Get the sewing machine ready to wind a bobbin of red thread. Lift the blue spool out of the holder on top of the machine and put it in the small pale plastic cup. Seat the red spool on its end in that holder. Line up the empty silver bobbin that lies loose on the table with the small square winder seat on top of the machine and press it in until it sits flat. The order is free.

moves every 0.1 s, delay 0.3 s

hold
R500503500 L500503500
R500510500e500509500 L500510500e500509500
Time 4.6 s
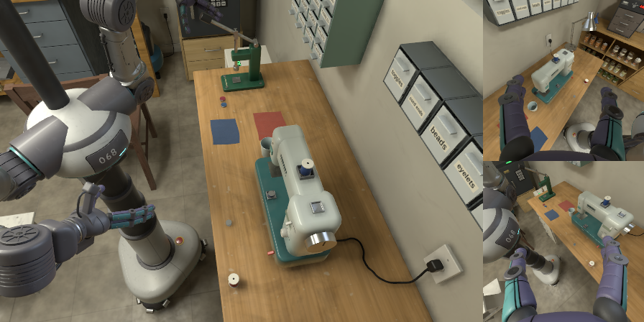C554 R453611311533557575591503458083t500450596i508549597m492549597e389599301 L477604432559547434427496432083t500550596i508451597m492451597e432581409

R500517500e500518500 L500517500e500518500
R500521500e500522500 L500521500e500522500
R500519500e500521500 L500519500e500521500
R500513500e501515501 L500513500e500516500
hold
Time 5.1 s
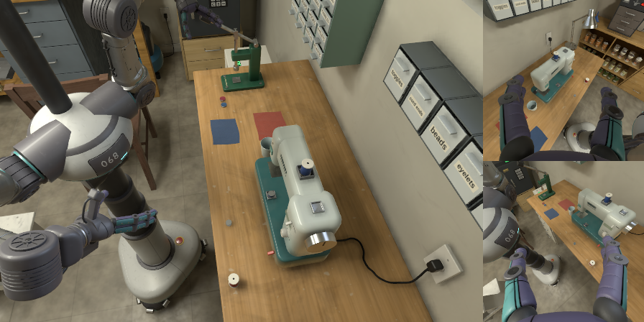C554 R453618311533557575591503459083t500450596i508549597m492549597e389605301 L477611432559547434427496432083t500550596i508451597m492451597e432587409

hold
hold
hold
L507505493501499501500t500499500i500501500m500501500
L516511484502497502500t500495500i500505500m500505500
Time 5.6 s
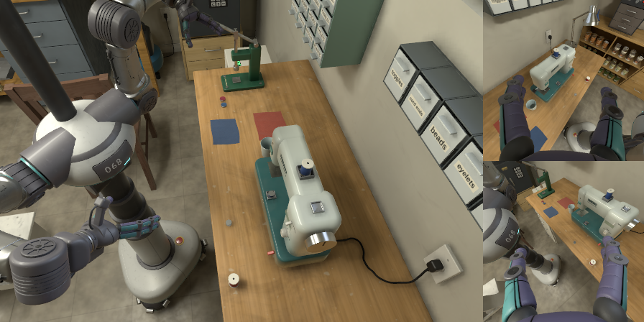C554 R453621311533557575591503458083t500450596i508549597m492549597e389609301 L477614432559547434427496432083t500550596i508451597m492451597e432591409

R500500500 L525516476502495503500t500492500i500508500m500508500
L530519471503494503500t500490500i500510500m500510500e517512469
L533520468503494504500t500489500i500510500m500510500e518516466
L534520467503494504500t500491500i500510500m500510500e516518467
L534520467503493504500t500493500i500504500m500504500e513519468
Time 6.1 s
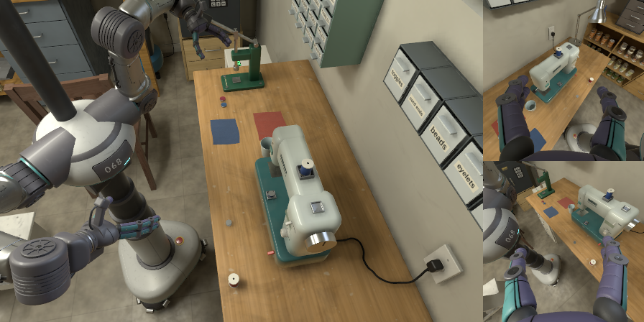C554 R453621311533557575591503458083t500450596i508549597m492549597e389609301 L485619425561551439431496428076t500544596i508457597m492457597e435593402

L534521467504493504500i500504500m500504500e508517473
L535521467504494504500t500501501i500504500m500504500e494504490
L534520466503494503500t500488500i500515499m500515499e491498500
L533518466503494503500t500502500i500501500m500501500e499502497
L534520467504493504500t500500499e510509492
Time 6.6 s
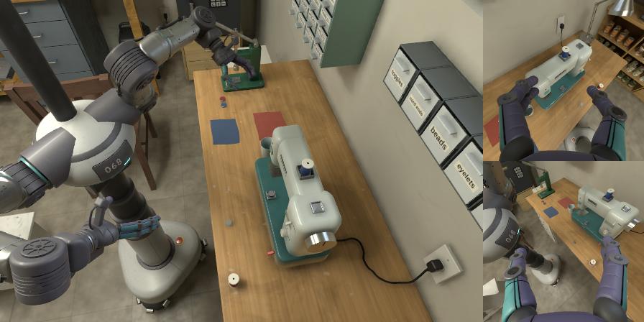C554 R453621311533557575591503458083t500450596i508549597m492549597e389609301 L506632406563560451441496419055t500533597i508467597m492467597e442602385

L535522467504493504500t500503499i500494500m500494500e514509493
L534522467503493504500t500501499e517508498
L533522468503494504500e520508501
L533524469504494503500e524511501
L532525471504494503500e526514500
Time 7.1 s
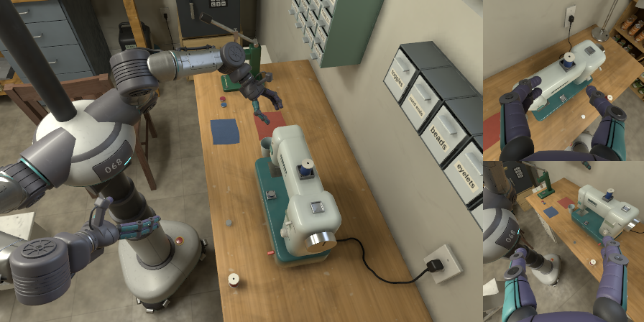C554 R453621311533557575591503458083t500450596i508549597m492549597e389609301 L524643388564568463452497412052t500532596i508469597m492469597e446605383

L530526474503494503500e527519499
L523524481502495503500e523520497
L516520488502496502500
L508512494501497501500
L503505498
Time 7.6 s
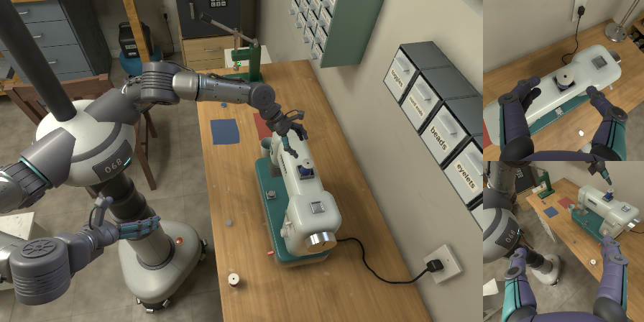C554 R453621311533557575591503458083t500450596i508549597m492549597e389609301 L540655374563573473461499408053t500532596i508469597m492469597e457611383

hold
hold
hold
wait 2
L499499500
hold
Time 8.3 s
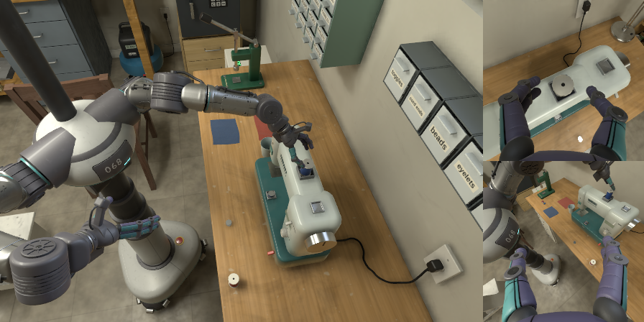C554 R453621311533557575591503459083t500450596i508549597m492549597e389609301 L543660372562574476464500407053t500532596i508469597m492469597e462616382

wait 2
L501505500t500496500i500503500m500503500
L502510499t500494500i500505500m500505500
L503515499
L504517498i500505500m500505500
L503515498t500496500i500505500m500505500
L502511499t500496500i500505500m500505500
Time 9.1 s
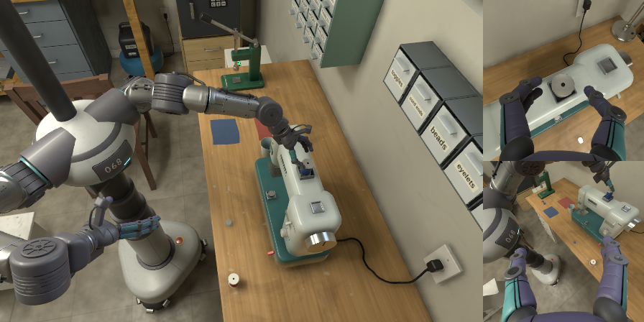C554 R453621311533557575591503458083t500450596i508549597m492549597e389609301 L544664372562574476464500407044t500528596i508472597m492472597e463618382

L501506500t500495500i500505500m500505500
L500502500t500495500i500505500m500505500
Lt500495500i500505500m500505500
Lt500495500i500505500m500505500
Lt500499500i500505500m500505500
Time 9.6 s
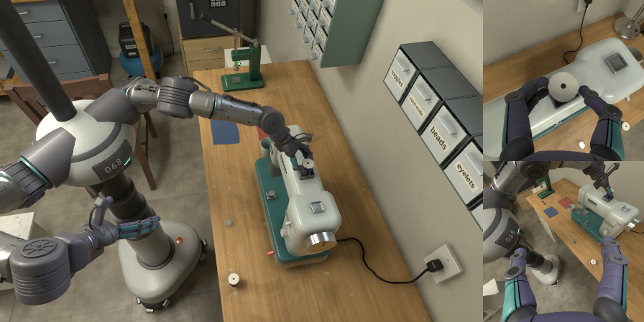C554 R453621311533557575591503458083t500450596i508549597m492549597e389609301 L545669371562574476464500407032t500522596i508479597m492479597e465620382

Lt500495499i500504499m500504499
Lt500485495i500511497m500510497
Lt500476490i500516494m500516494
Lt500475488i500519493m500518493
Lt500475488i500520492m500519493
Li500521492
